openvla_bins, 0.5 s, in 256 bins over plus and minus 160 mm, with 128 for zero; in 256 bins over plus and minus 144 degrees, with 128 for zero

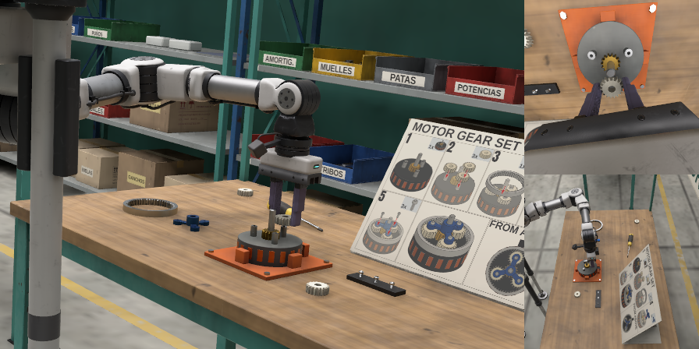R 43 79 1629, -10 98 20, -79 -20 58, 38. Base. Camera 464, 9 -98 -19

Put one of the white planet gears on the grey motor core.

127 134 129 128 128 128 65 128 128 128
